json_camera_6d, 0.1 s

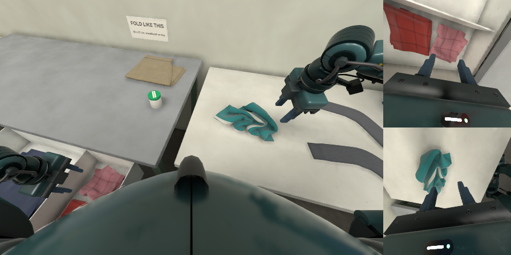R 282 -52 457, 0 43 90, -1 90 -43, 50. L -398 175 495, 3 48 88, 23 -86 46, 55. Base. Head 0 52. Camera 1332, 0 -61 -79
{"right": {"position": [0.282, -0.052, 0.457], "rotation": [1.000, 0.004, -0.004, -0.006, 0.903, -0.430], "gripper": 0.050}, "left": {"position": [-0.398, 0.175, 0.495], "rotation": [-0.973, -0.189, 0.131, 0.228, -0.859, 0.458], "gripper": 0.055}, "base": [0.000, 0.000, 0.000], "head": [-0.001, 0.909]}

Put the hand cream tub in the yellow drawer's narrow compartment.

{"right": {"position": [0.282, -0.052, 0.457], "rotation": [1.000, 0.004, -0.004, -0.006, 0.903, -0.430], "gripper": 0.050}, "left": {"position": [-0.397, 0.167, 0.488], "rotation": [-0.974, -0.180, 0.140, 0.225, -0.849, 0.478], "gripper": 0.055}, "base": [0.000, 0.000, 0.000], "head": [-0.001, 0.909]}
